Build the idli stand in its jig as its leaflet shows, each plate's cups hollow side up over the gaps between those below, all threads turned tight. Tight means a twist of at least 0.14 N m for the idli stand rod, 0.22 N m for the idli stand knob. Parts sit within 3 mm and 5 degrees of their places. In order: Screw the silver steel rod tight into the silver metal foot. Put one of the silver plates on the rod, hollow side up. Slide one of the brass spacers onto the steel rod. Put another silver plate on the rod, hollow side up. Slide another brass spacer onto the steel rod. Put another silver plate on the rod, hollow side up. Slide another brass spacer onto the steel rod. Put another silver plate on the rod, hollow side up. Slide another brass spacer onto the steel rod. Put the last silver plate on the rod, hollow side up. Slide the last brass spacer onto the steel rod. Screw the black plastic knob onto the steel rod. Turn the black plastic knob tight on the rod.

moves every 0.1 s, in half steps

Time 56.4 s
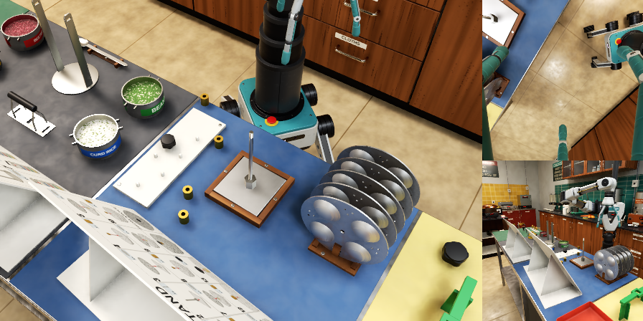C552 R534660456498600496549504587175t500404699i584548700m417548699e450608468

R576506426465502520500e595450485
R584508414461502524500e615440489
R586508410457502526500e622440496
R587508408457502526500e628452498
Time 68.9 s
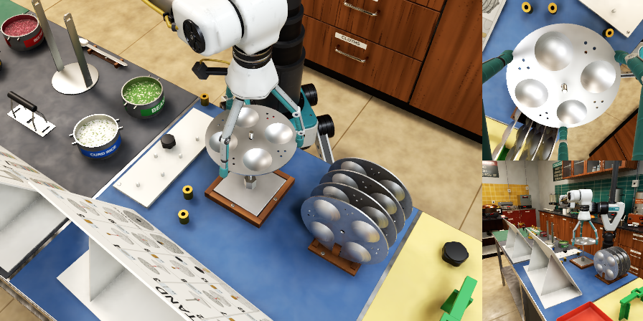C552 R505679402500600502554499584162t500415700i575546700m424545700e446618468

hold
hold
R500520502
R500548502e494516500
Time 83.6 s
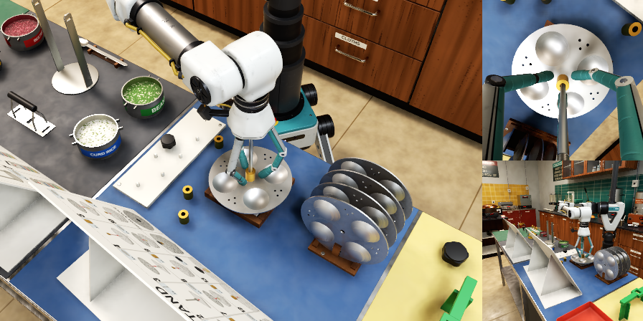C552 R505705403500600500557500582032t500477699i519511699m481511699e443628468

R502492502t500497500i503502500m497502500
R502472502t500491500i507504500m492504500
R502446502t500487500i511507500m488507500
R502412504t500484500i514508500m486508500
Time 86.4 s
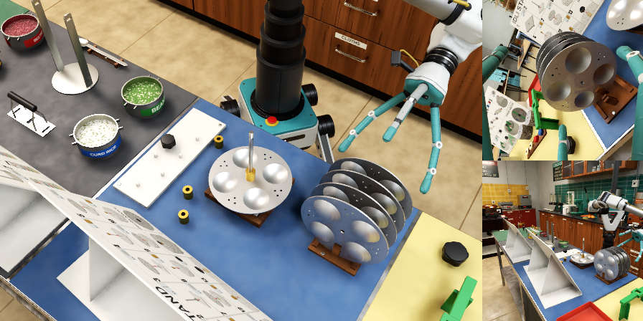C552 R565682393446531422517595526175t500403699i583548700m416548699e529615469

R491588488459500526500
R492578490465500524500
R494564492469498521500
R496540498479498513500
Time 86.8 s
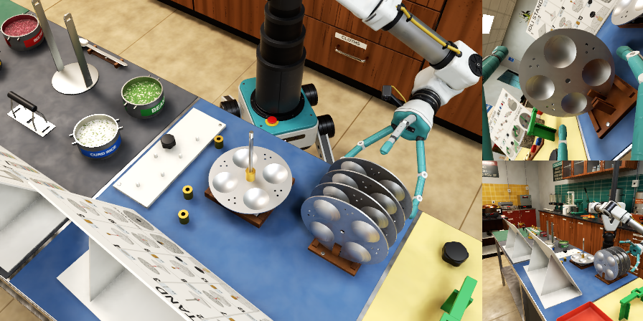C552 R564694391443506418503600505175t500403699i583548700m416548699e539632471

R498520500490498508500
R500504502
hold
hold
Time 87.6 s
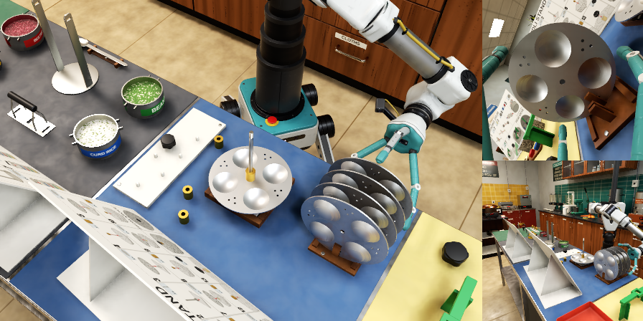C552 R561697387443502418501600501175t500403699i583548700m416548699e539636471

R485496481
hold
R498498498
Rt500503500i498499500m503498500
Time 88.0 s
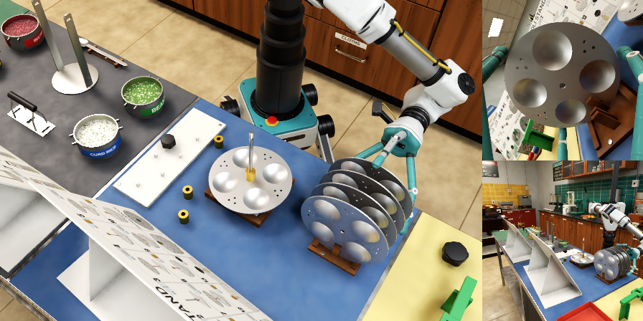C552 R559697385444502417501600502175t500404699i583548700m417548699e537636470

Rt500506500i496497500m504497500
Rm504497500
Rt500505500i497498500m504498500
Rt500500501i496498500m504498500
Rm504498500
Rt500504501i499500500m502499501
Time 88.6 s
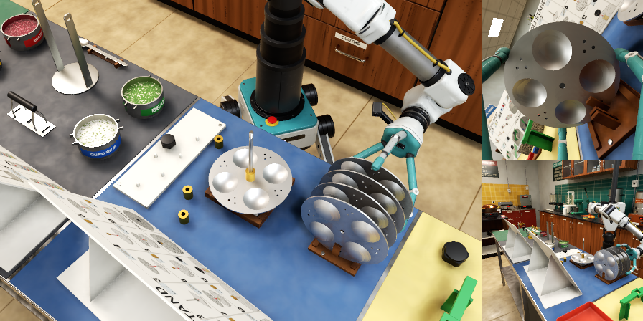C552 R559697384444502417501600502168t500407700i577544700m423544699e537636470

Rt500519503i483490504m518490504
Rt500533504i463479505m538478505
Rt500542504i449470504m552469503
hold
hold
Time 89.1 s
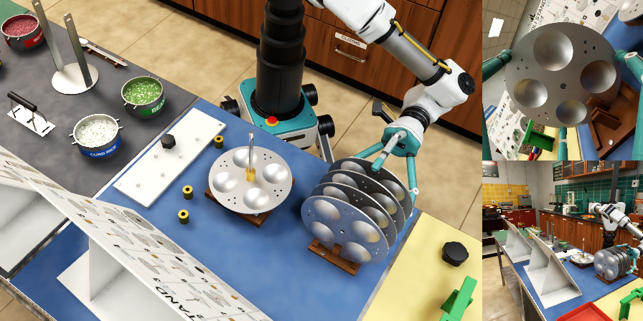C552 R559696384444502417501600501161t500413699i575544700m425544700e537636470

R502478502t500539504
R502454502
R502426502500502498500
R502412504502502496500
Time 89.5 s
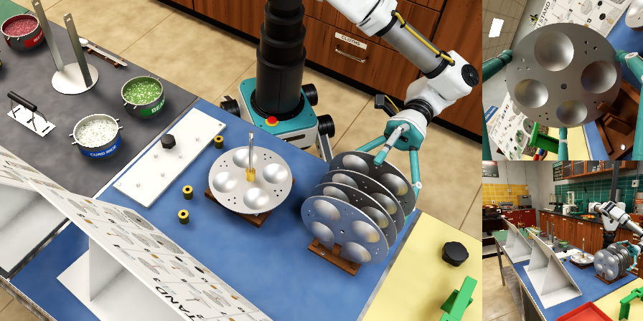C552 R559689384443502418502600502161t500414700i576545700m425545699e536631470

R504410504509506486500
R504414506517512477500
R506418506522516469500
R506424506524516465500
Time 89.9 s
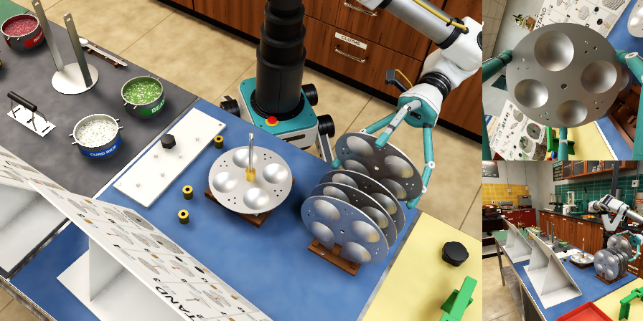C552 R560677385439517422515598511161t500414700i576545700m425545699e532619469

R500432506524516463500
R494436506524516463500
R484444507524516463500
R476450509524516463500
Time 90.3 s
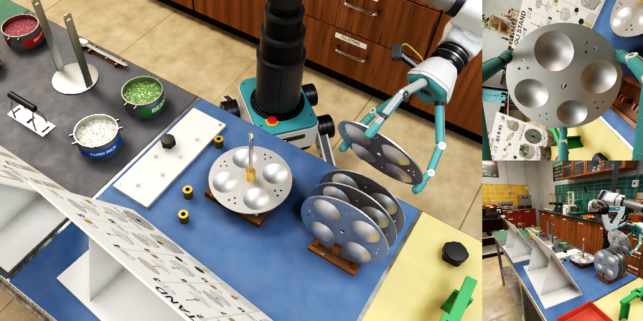C552 R558670386439538431534592520161t500414700i576545700m425545699e525611468

R463460512524516463500
R451468514524518463500
R441476517526518463500
R431484519526518463500
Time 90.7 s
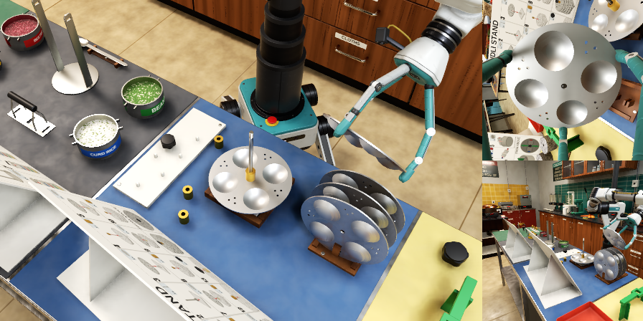C552 R550666389444562445557577529161t500414700i576545700m425545699e512606465

R425488518526516463500
R421490520524516463500
R419490520524516463500
R419492520524518463500
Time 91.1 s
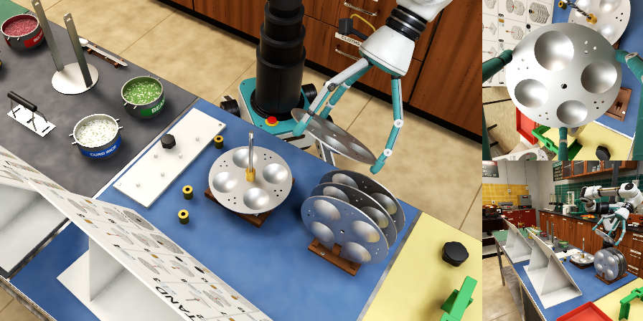C552 R539666392453577457572561532161t500414700i576545700m425545699e493604462

R419494520526518463500
R419496520526518465500
R417496518526516465500t500537504i449470504m551470503
R417494518526516463500
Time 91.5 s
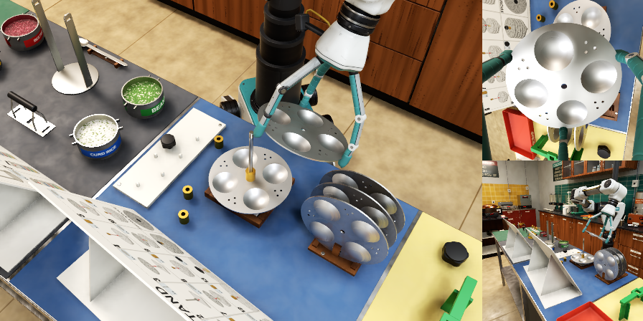C552 R525667397469592476587538531161t500414700i575545700m425545699e474606462

R417494520526518463500
R417496520526518463500
R417498520524518463500
R419502518524516465500
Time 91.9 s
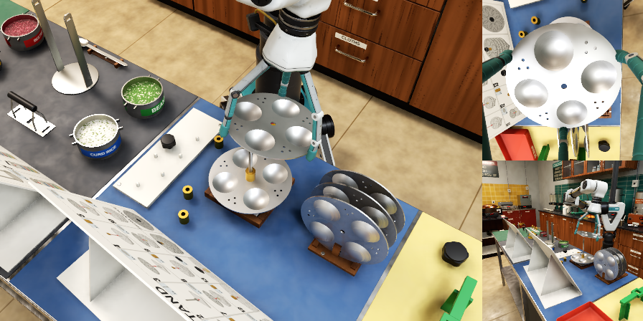C552 R514667400486598490595517527161t500414700i575545700m425545699e457611465

R433512517519512471500
R453524514515510479500
R476534509
R490534506
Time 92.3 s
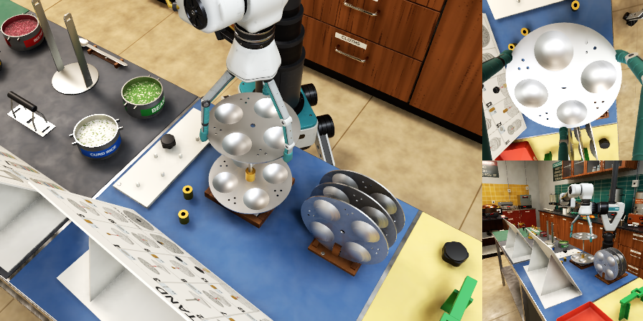C552 R505671402499600499598501521161t500414700i575545700m425545699e447617467

R498524504
hold
hold
hold
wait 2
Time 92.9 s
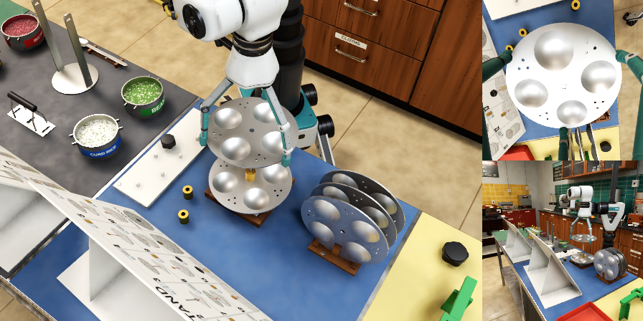C552 R505674403500600500598500521161t500414700i575545700m425545699e446619468

hold
R500498504
hold
R502502504t500536504i448470504
R502504504
R502506504
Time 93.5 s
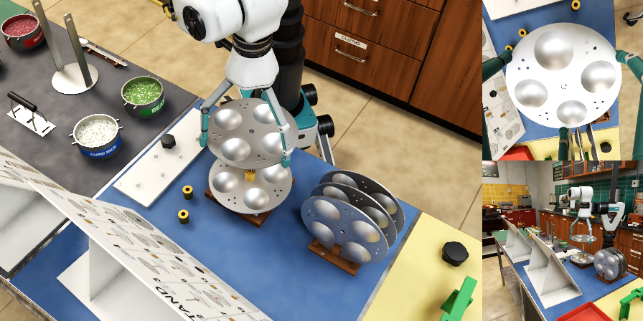C552 R505675403500600500598500521161t500414700i575545700m425545699e446619468

R502508504
hold
hold
R502498502
hold
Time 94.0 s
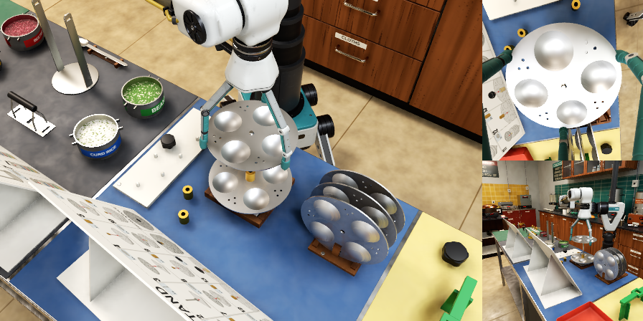C552 R505677403500600500598500521161t500414700i575545700m425545699e445620468

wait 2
R500498502
R500502502
R500504502
R502510504
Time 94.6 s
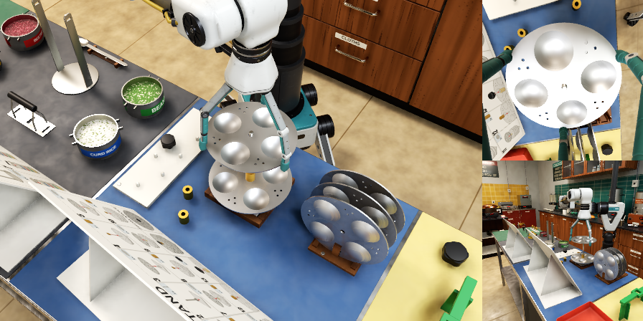C552 R504678403500600500598500521161t500414700i575545700m425545699e445620468

R502514504
R502512504
hold
hold
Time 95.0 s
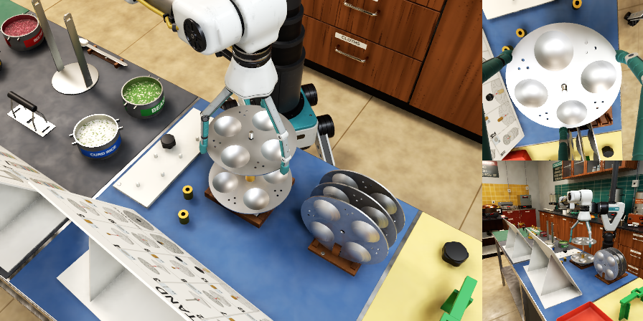C552 R504680403500600500598500521161t500414700i575545700m425545699e445621468

hold
hold
R502516502
R502536502
R502564504e492528500
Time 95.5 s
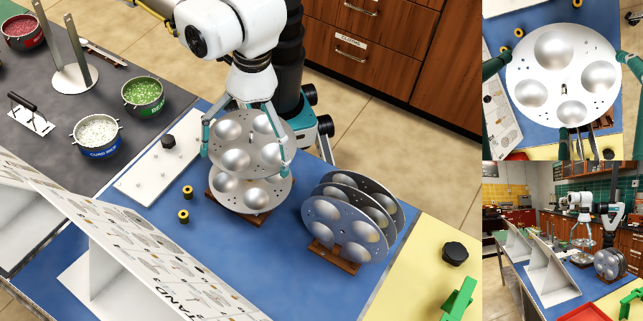C552 R505684403500600500598500521161t500414700i575545700m425545699e445622467

R500582504e490534500
R500592504i447470503m552470503e490538500
R500592502e492540500
R502576502e498530498
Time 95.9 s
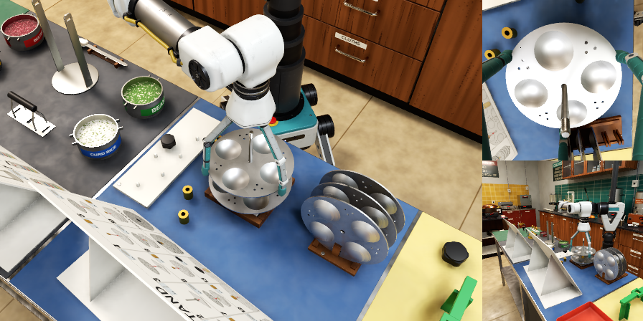C552 R504699403500600500598500521161t500414700i575545700m425545699e443628467

R502556502e500524498
R502530504
hold
hold
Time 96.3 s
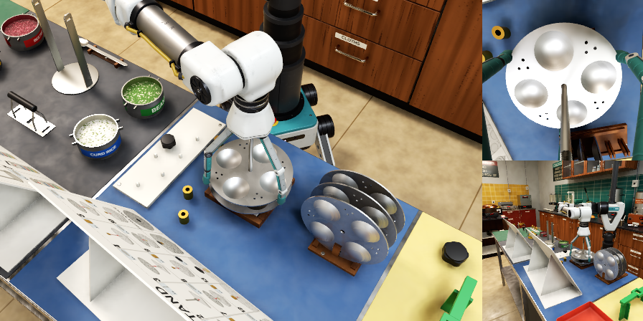C552 R505705403500600500598500521161t500414700i575545700m425545699e443630467

hold
R502500502t500518503i474484505m526485505
Rt500499500i500500501m500500501
Ri501501500m499500500
Rt500499500i501501500m499500500
Rt500499500m499500500
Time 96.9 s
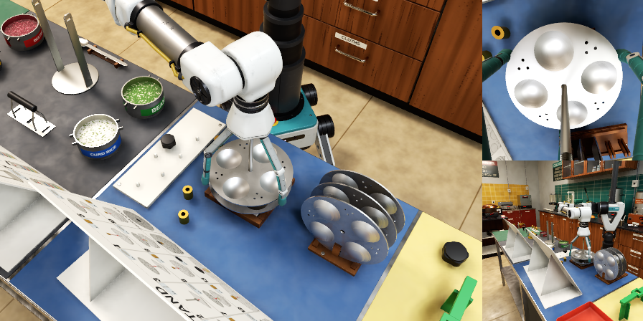C552 R505705403500600500598500521168t500411699i578547699m422547699e443630467

Rt500498501i501501501m499501501
Rt500492501i505502501m495503501
Rt500493500i505501500m496502500
hold
Rm499499500
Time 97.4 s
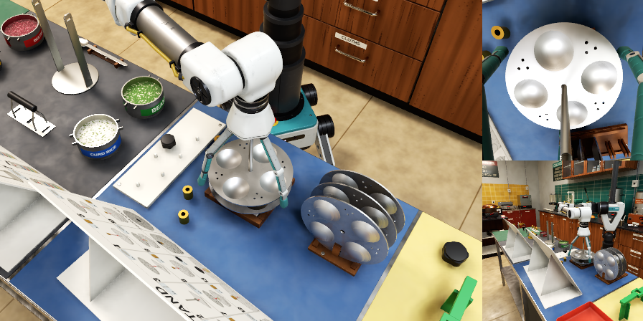C552 R505705403500600500598500521175t500403699i583549700m417549700e443631467

R500482502
R500460502
R502428504t500506500i495497500m505497500
R502396504t500512500i490494500m510494500
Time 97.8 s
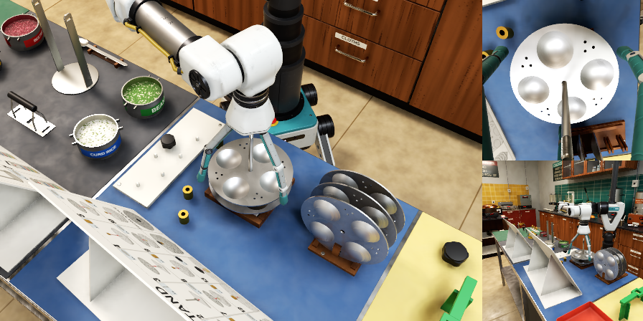C552 R504700403500600500598500521175t500405699i582547700m418547700e443629468

R502374504t500512500i491494500m510494500
R502362502t500512500i491495500m509495500
R490372502500502500500t500512500i491495500m509495500
R468392498500504500500t500512500i491495500m509495500
